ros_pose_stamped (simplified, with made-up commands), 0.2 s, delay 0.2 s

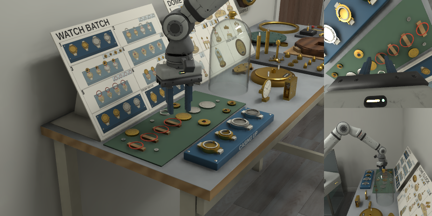R 533 365 61, -2 -1 -100, 31 95 -1, 38. Camera -326 1073 565, 73 -55 -41, -61 -80 -1
pose: {position: {x: 0.5331, y: 0.3654, z: 0.0614}, orientation: {x: -0.155, y: -0.988, z: 0.004, w: 0.008}}
gripper: {position: 0.0383}

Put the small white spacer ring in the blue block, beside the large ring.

pose: {position: {x: 0.6124, y: 0.3466, z: 0.0412}, orientation: {x: 0.088, y: -0.996, z: 0.004, w: 0.004}}
